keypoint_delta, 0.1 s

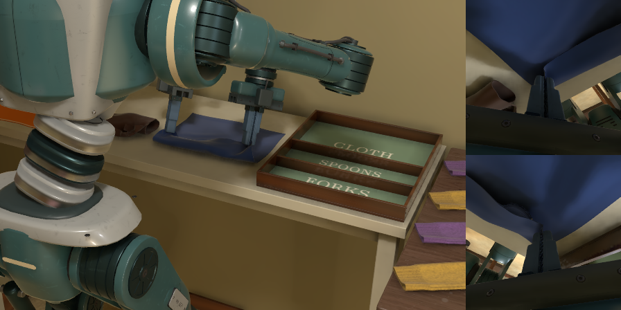R 42 681 1372, -17 91 -37, 90 30 32, 3. L -135 688 1446, -18 91 -37, 31 -30 -90, 2. Base. Camera 719, 0 46 89, 100 -1 0

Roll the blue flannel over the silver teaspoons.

R504507508493493490500497492 L505505507495493487492497494 B500500500
